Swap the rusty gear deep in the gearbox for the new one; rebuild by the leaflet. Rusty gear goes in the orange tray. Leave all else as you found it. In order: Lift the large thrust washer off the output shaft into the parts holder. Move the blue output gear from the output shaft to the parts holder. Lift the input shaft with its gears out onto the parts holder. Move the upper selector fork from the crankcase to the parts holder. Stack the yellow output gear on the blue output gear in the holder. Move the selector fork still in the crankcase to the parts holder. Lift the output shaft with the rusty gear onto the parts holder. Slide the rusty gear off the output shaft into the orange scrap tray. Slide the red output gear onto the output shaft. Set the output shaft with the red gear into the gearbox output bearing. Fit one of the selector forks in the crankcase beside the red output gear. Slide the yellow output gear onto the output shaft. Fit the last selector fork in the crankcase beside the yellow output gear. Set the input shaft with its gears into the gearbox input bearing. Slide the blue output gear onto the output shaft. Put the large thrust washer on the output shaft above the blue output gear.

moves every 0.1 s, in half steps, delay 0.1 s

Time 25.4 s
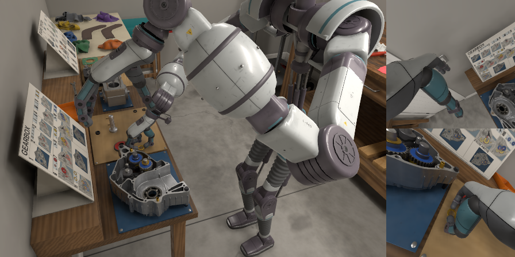C538 R447722497500600500407500464011t524534633i526578635m509554585e502652618 L462592386499600500594500535119t522514652i530370654m506370654e574606366

R500510500
R500508500
R500510500
R500500500
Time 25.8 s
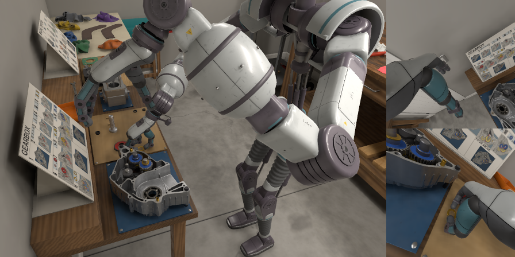C538 R447724497500600500407500464011t524534633i526578635m509554585e503653617 L462592386499600500594501535119t522514652i530370654m506370654e574606366

hold
hold
hold
hold
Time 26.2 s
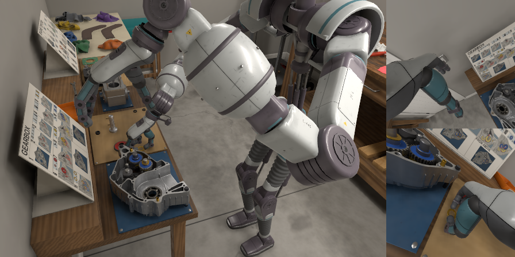C538 R447723497500600500407500464011t524534634i526578635m509554585e503653617 L462592386499600500594500535119t522514652i530370654m506370654e574606366

hold
Ri500498499
Rt500501500i500499500
Rt500499500i500501500
hold
Rt500498500i500501500
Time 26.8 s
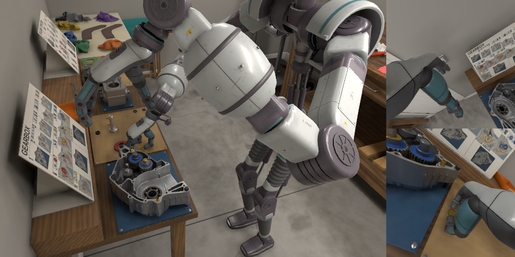C538 R447723497500600500407500464012t524534634i526578635m509554585e503653617 L462592386499600500594500535119t522514652i530370654m506370654e574606366

Rt500498500i500502500
Rt500496500i499504500
Rt500496500i499508500m500500503
Rt500498500i499506501m500500505
